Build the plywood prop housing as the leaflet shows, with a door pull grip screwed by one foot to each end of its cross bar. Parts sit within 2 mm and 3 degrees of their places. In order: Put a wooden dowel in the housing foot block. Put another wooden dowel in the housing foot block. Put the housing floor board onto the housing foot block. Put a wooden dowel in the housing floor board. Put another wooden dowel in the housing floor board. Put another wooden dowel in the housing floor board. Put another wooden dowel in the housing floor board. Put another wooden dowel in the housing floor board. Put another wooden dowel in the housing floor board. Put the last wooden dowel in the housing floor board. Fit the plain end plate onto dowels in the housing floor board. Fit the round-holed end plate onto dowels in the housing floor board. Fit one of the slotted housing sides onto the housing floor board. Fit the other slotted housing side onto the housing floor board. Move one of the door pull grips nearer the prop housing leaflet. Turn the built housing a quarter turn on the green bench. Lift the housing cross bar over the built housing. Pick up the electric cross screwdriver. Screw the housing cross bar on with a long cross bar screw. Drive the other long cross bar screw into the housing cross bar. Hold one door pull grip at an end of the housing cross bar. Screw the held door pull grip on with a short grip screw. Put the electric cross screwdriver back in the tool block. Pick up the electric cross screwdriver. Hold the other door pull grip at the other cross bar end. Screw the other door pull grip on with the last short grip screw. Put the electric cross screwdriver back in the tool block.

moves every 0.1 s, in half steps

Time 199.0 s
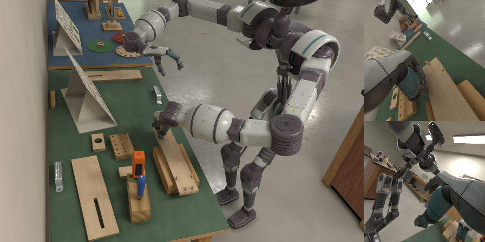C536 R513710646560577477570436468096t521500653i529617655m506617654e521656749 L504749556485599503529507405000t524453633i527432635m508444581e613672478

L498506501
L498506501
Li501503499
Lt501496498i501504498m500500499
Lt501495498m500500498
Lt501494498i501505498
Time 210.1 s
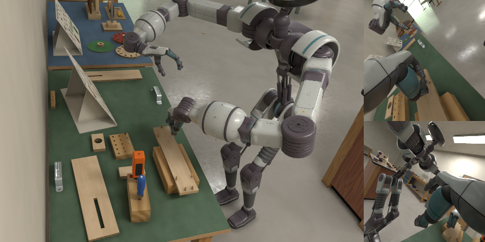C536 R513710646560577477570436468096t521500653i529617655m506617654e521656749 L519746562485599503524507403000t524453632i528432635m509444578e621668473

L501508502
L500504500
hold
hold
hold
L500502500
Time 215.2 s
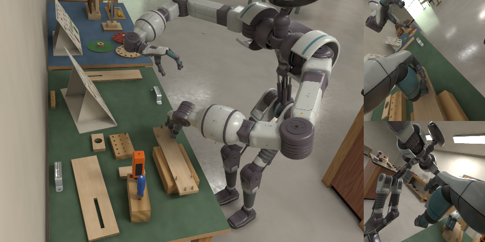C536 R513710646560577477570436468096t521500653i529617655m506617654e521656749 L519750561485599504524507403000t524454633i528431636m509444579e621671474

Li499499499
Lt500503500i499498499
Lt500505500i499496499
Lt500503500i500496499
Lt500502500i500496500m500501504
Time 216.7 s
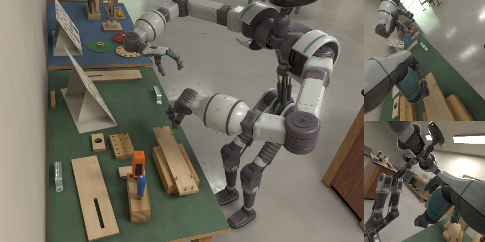C536 R513710646560577477570436468096t521500653i529617655m506617654e521656749 L519735561485599503524507403003t524459633i527425635m509445593e622663472

L500500500
Li500499500
Lt501504506i499494507m500500505
Lt500518516i498478517m499497523
Lt499538520i501458519m497472550
Lt500546514i502457511m497434555
Lt500533505i505472502m498436537
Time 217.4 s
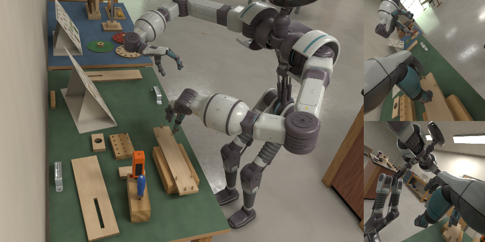C536 R513710646560577477570436468096t521500653i529617655m506617654e521656749 L519735561485599503524507403069t524493654i526384656m506421642e622663472

Lt498519499i504487498m500452513
Lt497509497i503494498m500478500
Li501496499
Lt499503499m500495499
hold
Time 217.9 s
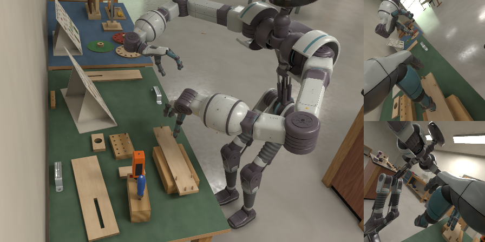C536 R513710646560577477570436468096t521500653i529617655m506617654e521656749 L519735561485599503524507403119t521514651i530372654m505370654e622663472

hold
hold
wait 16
L495496498502492499500t500493501i500502500m500502500
L490492494502482499500t500489502i500505501m500506500
L484488490502472499500t500487501i500508501m500509500
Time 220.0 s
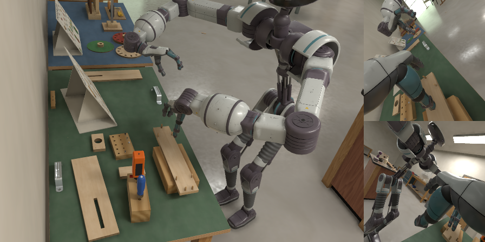C536 R513710646560577477570436468096t521500653i529617655m506617654e521656749 L518734561485599503529508405115t521508653i530373654m505372654e622663472

L481484487504466498500t500488500i500509500m500511500
L478484486504464498500t500489500i500510500m500511500e508474494
L478486486504462498500t500489500i500510500m500511500e506472495
L478484486504462498500t500489500i500511500m500511500e505472496
L478486486504462498500t500488500i500511500m500511500e503478496
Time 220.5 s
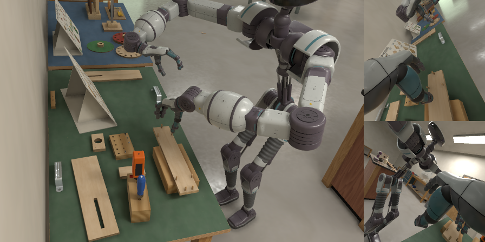C536 R513710646560577477570436468096t521500653i529617655m506617654e521656749 L512731557487599502559509420081t521490653i530389655m506389654e624657471

L477486484502462499500t500488500i500511500m500511500e501480497
L480488485502462499500t500490500i500511500m500511500e499486498
L481490484502462499500t500492500i500511500m500511500e498494501
L479490484502462499500t500492500i500511500m500512500e498500501
L479490484502462499500t500499500i500502500m500501500e495504503
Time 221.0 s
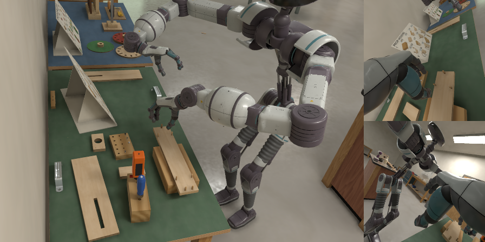C536 R513710646560577477570436468096t521500653i529617655m506617654e521656749 L507727553488599500582509444049t521476653i530406655m506406654e623654471

L481496484501462497500t501486497i500510498m500504499
L481496484501462497500t500502500i500502500m500501500
L481494483502460499500t500499500i500504500m500504500
L481498483502460499500t500501501m500500501
L482502482501462497500t501484497i500510498m500504499
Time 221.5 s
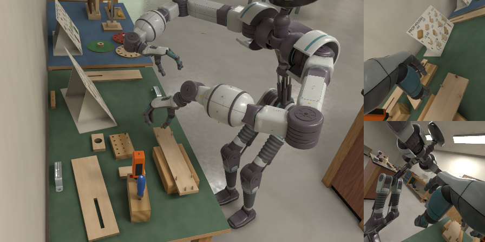C536 R513710646560577477570436468096t521500653i529617655m506617654e521656749 L502726549491600498597508476041t522472653i530412654m506410654e621657472

L482502480499462498500t500501500i500500501m500501500e482510509
L482504480499462498500t499504500i500498500m500502500e480508510
L482506482499462498500t499509502i500495501e476512514
L483508479501462497500e476514514
L483508479501462497500e476512514
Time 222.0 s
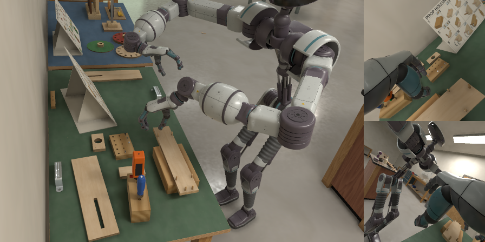C536 R513710646560577477570436468096t521500653i529617655m506617654e521656749 L497727544494600497599506510040t521472653i530412654m506412654e616660474

L483510479499460498500e472512516
L482508477499460498500e470512517
L482510477499462498500e468512517
L482512477499462498500e469512519
L480510476499462498500e467510523
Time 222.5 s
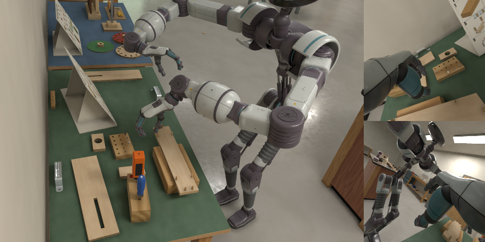C536 R513710646560577477570436468096t521500653i529617655m506617654e521656749 L493729538496600497591505540040t521472653i530412655m506412654e609663479

L482512476499462498500e467510523
L481514474499462498500e465512524
L480514476499462498500e465512524
L479512475499462498500e464510526
L479512475499462498500e465512528
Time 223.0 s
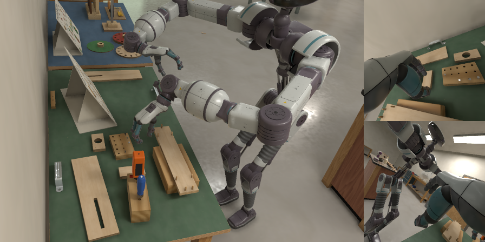C536 R513710646560577477570436468096t521500653i529617655m506617654e521656749 L488732532499600497572503569040t521472653i530412655m506412654e601666484

L479512475500462500500e465512528
L480514476500462500500
L480514476499462498500
L480512476499460498500
L480514476500460500500
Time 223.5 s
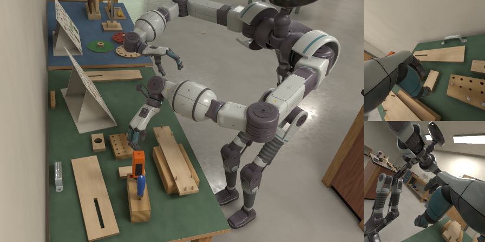C536 R513710646560577477570436468096t521500653i529617655m506617654e521656749 L482735524501600497541502591040t521472653i530412655m506412654e592670492

L482516480500462500500e467512533
L483518479500462500500e467510533
L484516481500462500500e468512535
L486520485500462500500e468516535
L487518486499462503500
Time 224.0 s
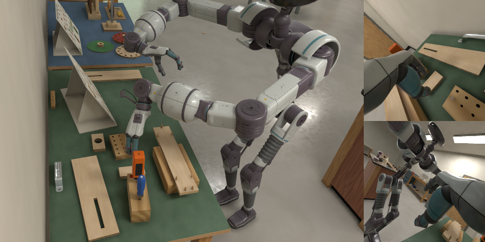C536 R513710646560577477570436468096t521500653i529617655m506617654e521656749 L478739519501600499511501599040t521472653i530412655m506412654e584674500

L490522489501462502500
L494524492500462500500
L497526493500464500500
L496532497501474502500
L499536498500484500500
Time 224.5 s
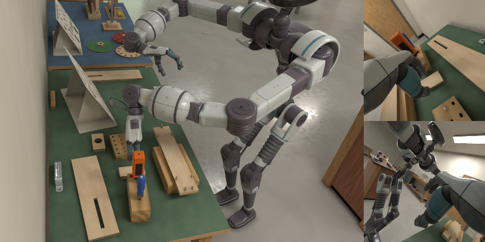C536 R513710646560577477570436468096t521500653i529617655m506617654e521656749 L476746517500600501476499597040t521472653i530412655m506412654e578680509

L500534500
L499524498498498501500e499504507
L500516500
hold
L501506502
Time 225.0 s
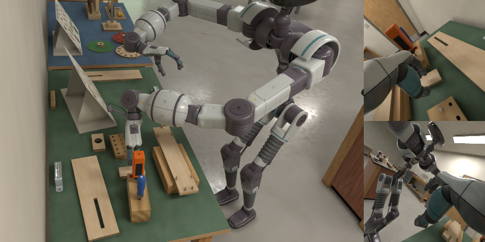C536 R513710646560577477570436468096t521500653i529617655m506617654e521656749 L476752517500600500473500596040t521472653i530412655m506412654e577682511

hold
hold
hold
L502516499
L501532497
L500538500500502500500
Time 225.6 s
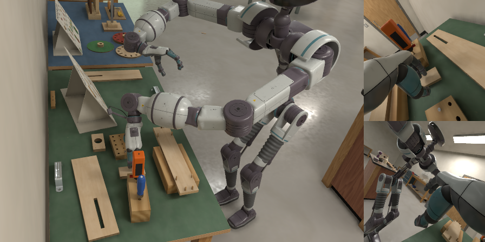C536 R513710646560577477570436468096t521500653i529617655m506617654e521656749 L476756517500600500473500596040t521472653i530412655m506412654e577683512

L498526501
L500518500
L502514499
L502508499
L499504498
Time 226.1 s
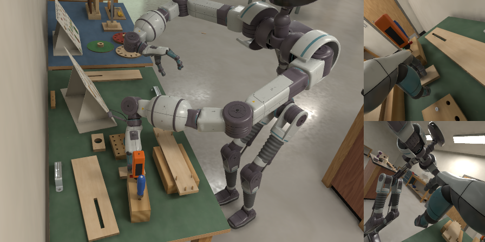C536 R513710646560577477570436468096t521500653i529617655m506617654e521656749 L476760517500600500474500596040t521472653i530412654m506412654e578686513

hold
hold
L499504507
L495504513i500499500
L494504520
L493502521i500501500
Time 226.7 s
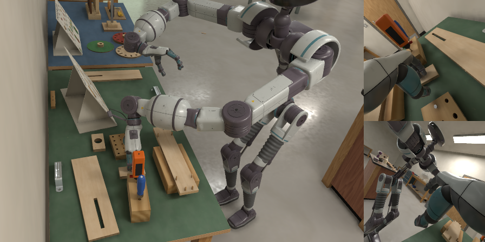C536 R513710646560577477570436468096t521500653i529617655m506617654e521656749 L475760519500600499474500596041t521472653i530410655m506412654e577686515

L494498520
L495490513t500502500i500500501m500498500
L498482501t500505500i500496500m500495500e497486495
L501474488t500509500i500492500m500491500e502480486
L506476480t500511500i500490499m500490500
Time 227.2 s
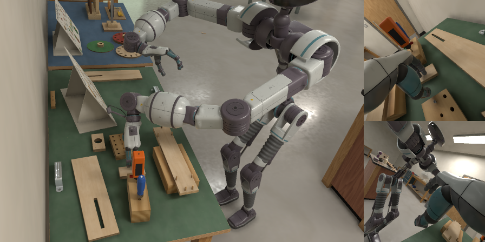C536 R513710646560577477570436468096t521500653i529617655m506617654e521656749 L474757520500600500474500596049t521476653i530407655m506407654e576684515

L507480477t500512500i500489500m500489500
L507484477i500492500
L505486482
L503492488
L501496493
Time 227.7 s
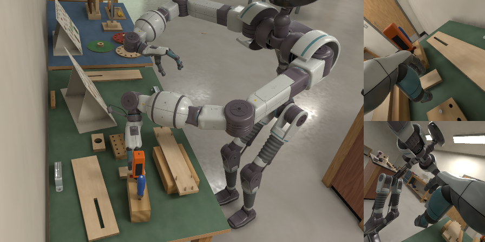C536 R513710646560577477570436468096t521500653i529617655m506617654e521656749 L476753516500600500474500596071t521488653i530396655m505396654e578682511

hold
hold
L500500500
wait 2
L500504500497500499500t501502500i500498500m500497500
L500508500495500498500t501506500i500494500m500494500
L501512502492500497500t500509500i500491500m500491500
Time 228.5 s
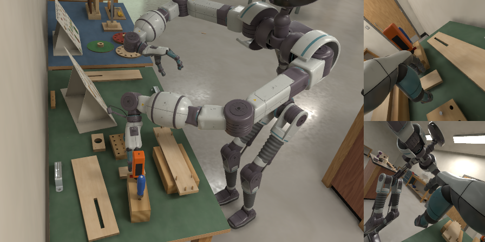C536 R513710646560577477570436468096t521500653i529617655m506617654e521656749 L476754515501600498474502596079t522491654i530392655m505392654e577682511

L501510502492500497500t500510500i500490500m500490500
hold
L500502500
hold
hold
hold
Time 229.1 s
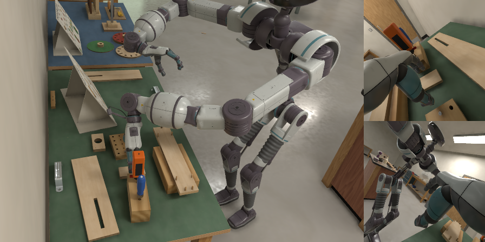C536 R513710646560577477570436468096t521500653i529617655m506617654e521656749 L476755515502600495474505596096t521500653i530384655m505384654e576683513

L501512497498500501500
L501526497
L501532497
L499526498
L500522500
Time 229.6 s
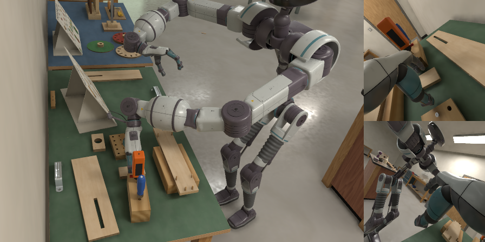C536 R513710646560577477570436468096t521500653i529617655m506617654e521656749 L476760514501600494474506596096t521500653i530384655m505384654e577685514

L501518502
L500510500
L500506500e496494502
Le496494502
hold
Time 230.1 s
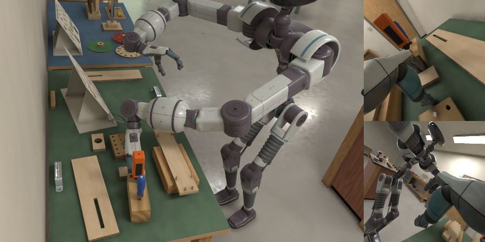C536 R513710646560577477570436468096t521500653i529617655m506617654e521656749 L476763515501600494474506596096t521500653i530384655m505384654e576686515

hold
Lt500499500i500501500m500502500
Lt500496500i500504500m500505500
hold
Lt500496500i500504500m500505500
Lt500496500i500504500m500505500
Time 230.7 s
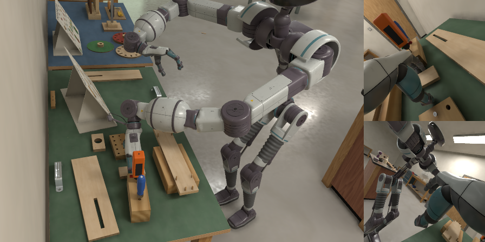C536 R513710646560577477570436468096t521500653i529617655m506617654e521656749 L476763515501600494474506596088t522496653i530388655m505388654e576686515

Lt500496500i500504500
Lt500496500i500504500
Lt500498500i500501500
Lt500491500i500505500m500504500
Lt501483500i500511500m500507500
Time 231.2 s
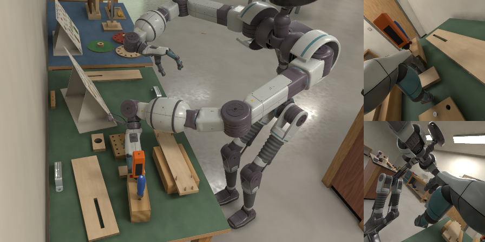C536 R513710646560577477570436468096t521500653i529617655m506617654e521656749 L476763515501600494474506596078t522491653i530393655m505393654e576686515

Lt501480499i500514500m500507500
L500502500503500501500t500506500i500497500m500498500
L499504498507500501500t499513500m500495500
L501504497508500503500t499516500i500489500
L501504497508500503500t500506499i500496499
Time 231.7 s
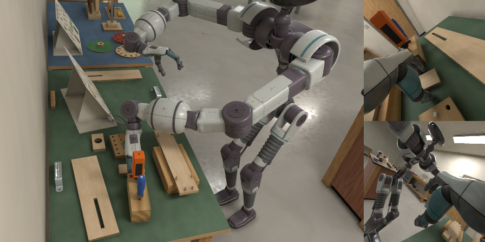C536 R513710646560577477570436468096t521500653i529617655m506617654e521656749 L476764515500600498474502596077t521491653i530393655m505393654e577686514

Li500499500
hold
hold
Lt500495500i500504500m500503500
Lt500493501m500505500
Li500504500
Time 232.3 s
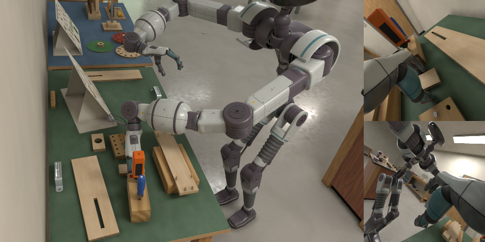C536 R513710646560577477570436468096t521500653i529617655m506617654e521656749 L476764515500600500474500597072t522488653i530395655m505395654e578687513

Lt500495500i500505500m500505500
Lm500505500
Lt500497500i500505500m500505500
Lt499497500i500505500m500505500
Lt499496500i500505500m500505500
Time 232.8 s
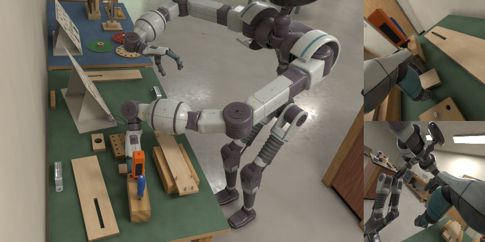C536 R513710646560577477570436468096t521500653i529617655m506617654e521656749 L476764515500600500474500596060t522482653i530402655m506403654e578687513

Lt500496500i500505500m500505500
Lt500496500i500505500m500505500
Lt500501500i500505500m501500500
Li500506500m500499500
Lt500495499i500503499m500502499
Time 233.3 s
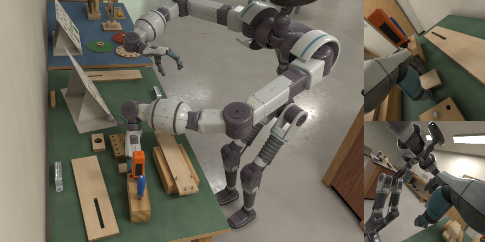C536 R513710646560577477570436468096t521500653i529617655m506617654e521656749 L476764515500600500474500597054t521481653i530408655m506406655e578687513

Lt501484498i500507499m500506499
Lt502475496i500512497m500509498
Lt502475495i500514497
Lt502475496i500516497m500509498
hold
hold
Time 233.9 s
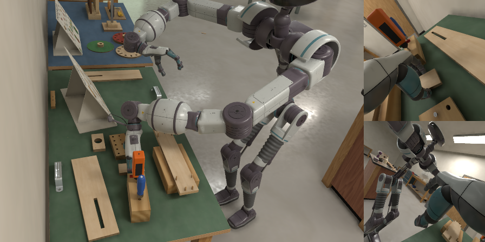C536 R513710646560577477570436468096t521500653i529617655m506617654e521656749 L476764515500600500474500596050t522478653i530409655m506407654e578687513

hold
R497496493502506504500t500503500i500499500m500498500 L500486500
R493494486504514509500t500506500i500496500m500494500 L500468500
R487488477505522515500t500510500i500492500m500491500 L500442500
R486486471507528519500t500511500i500490500m500489500 L501428502502498499500e499466480
R484484463507532519500t500512500i500489500m500489500 L501426502512492501500e499466480
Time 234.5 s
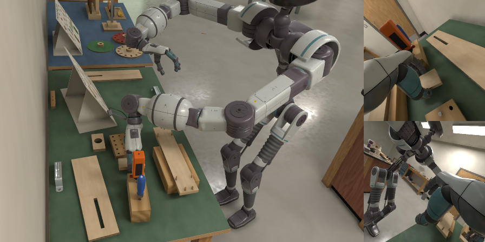C536 R510708641549583473570444456079t521509653i529609655m506608654e524654752 L476754515499600500473500596050t522478653i530409655m506407654e578682511

R485488459506532522500t500511500i500489500m500489500 L500436504521484501500e502474486
R481486451506532522500t500511500i500489500m500489500 L498452510528480502500e500476491
R479488448506532522500t500509500i500489500m500489500 L498468523531480500500e497474493
R478490444506532522500t500499500i500499500m500499500 L499476534533480500500e495474494
R478492440506532522500t500506499i500495499m500498499 L502480546535482499500e496480497
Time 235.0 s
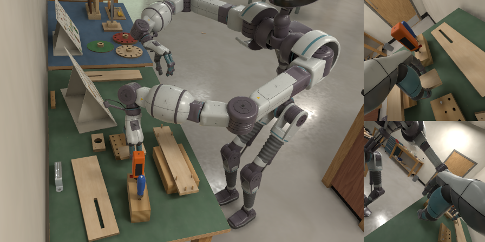C536 R505706630528591469564459436050t522523653i529594655m506593654e526651755 L476743519496598520460480590050t522478653i530409655m506407654e578676508

R476492436506532522500t500499500i500497500m500499500 L504480554535482499500e499488498
R473490435507532523500t500503500i500495500m500496500 L508482558534482497500e498486496
R473492435507532523500t500502500i500499500m500500501 L513486565535484494500e500492496
R472488436504532522500t501512499i500494499m500497500 L513482569537484493500e502490495
R476486441504532522500t500501500i500499500m500499500 L515480573537484493500e502492495
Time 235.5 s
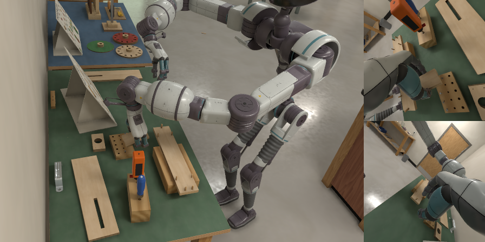C536 R496704612499596472548476416044t522526653i529590654m506592654e522648752 L478737537493586550445455570050t522478653i530409655m506407654e578673507

R479486443505532524500t500503500i500497500m500498500 L518480574538486491500e504494494
R486482447505532524500t499495501i500502501 L522480574537486489500e505504496
R487482451504530522500 L520480570537486489500e505506496
R492482460505526520500 L519480568536488487500e505506497
R494486469503520516500t500499500 L518480565536488487500e504514500
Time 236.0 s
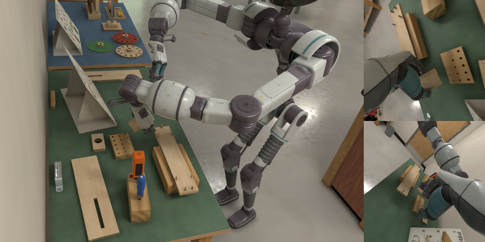C536 R492700601477595480529487405043t521526653i529589655m506590654e517644745 L482732555491570571434443548050t522478653i530409655m506407654e579673505

R497490479501514511500 L517484563535488485500e504522503
R497494488501508506500 L513486560535488485500e503514501
R500496496500504504500 L510486557534488484500e501516506
R499498498 L508486554534486484500e501528511
L506490550535488481500e500538518
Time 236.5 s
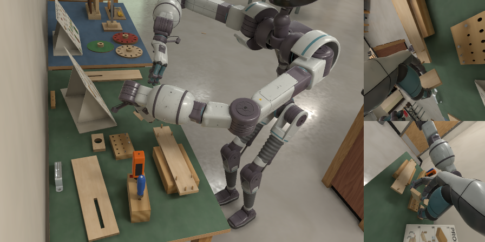C536 R491698597468593484521490403044t521526653i529589655m506590654e516643743 L486726573489545589421442520050t522478653i530409655m506407654e580678506

L502494546533488482500e497530517
L496496542533488480500e493520517
L493498541533486480500e494524520
L490502538530486479500
L488500535528486480500
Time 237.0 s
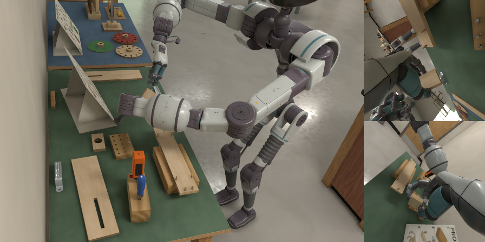C536 R490698597468593484521490403044t521526653i529589655m506590654e516643743 L485723584484521596410456495050t522478653i530409655m506407654e579685512

L491504531524490482500
L492504524520492486500
L494500514514494491500
L498502510508496494500
L498500505
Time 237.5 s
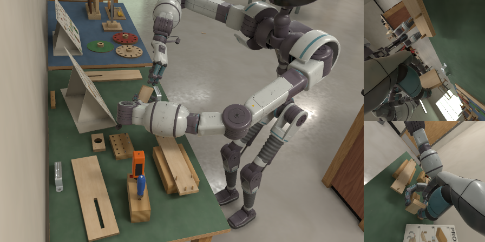C536 R490698597468593484521490403044t521526653i529589655m506590654e516643743 L483723589479509597407468483050t522478653i530409655m506407654e578691517

L499500503502498499500
hold
hold
hold
R497518493502502499500
